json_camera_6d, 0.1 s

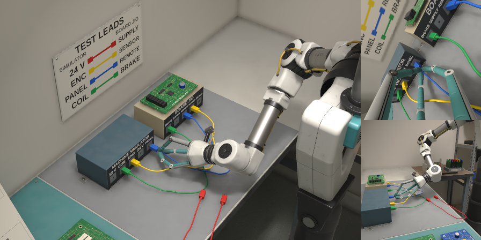R -59 103 1944, -72 0 69, 37 85 38, 2, tips 0 -6 201, 9 6 200, -5 3 201. Base. Camera 1407, 1 -75 -66
{"arm": {"position": [-0.059, 0.103, 1.944], "rotation": [0.588, -0.530, 0.611, 0.366, 0.848, 0.383], "gripper": 0.002, "thumb": [0.000, -0.006, 0.201], "index": [0.009, 0.006, 0.200], "middle": [-0.005, 0.003, 0.201]}, "base": [0.000, 0.000, 0.000]}

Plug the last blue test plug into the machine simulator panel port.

{"arm": {"position": [-0.063, 0.099, 1.945], "rotation": [0.589, -0.531, 0.609, 0.367, 0.847, 0.384], "gripper": 0.000, "thumb": [0.000, 0.002, 0.200], "index": [0.003, 0.002, 0.199], "middle": [0.001, -0.001, 0.200]}, "base": [0.000, 0.000, 0.000]}
